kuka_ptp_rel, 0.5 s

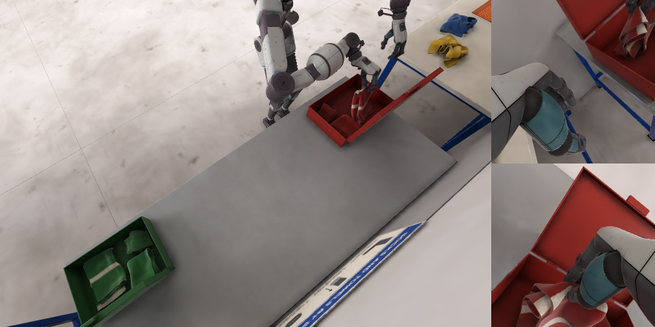R joints 87 34 -89 128 5 -95 90, 640 7 990, 42 -2 -91, 91 -2 42, 2, tips 14 40 154, 31 60 154, 5 66 157. L joints 81 79 -71 135 55 -66 49, 530 289 991, -10 4 -99, -97 22 10, 55, tips 21 -20 153, 30 -96 154, 6 -96 154. Torso joints 499. Base. Camera 995 -1007 1988, -38 21 -90, 61 79 -7

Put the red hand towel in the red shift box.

R: PTP_REL {A1 -3.20, A2 -0.16, A3 -1.62, A4 0.74, A5 -0.55, A6 -0.96, A7 1.96}
R: GRIP(0.0)
L: PTP_REL {A1 -0.16, A2 -0.05, A3 -0.12, A4 -0.08, A5 -0.13, A6 0.10, A7 0.02}
L: GRIP(55.6)
SET_torso({t1 1.0})
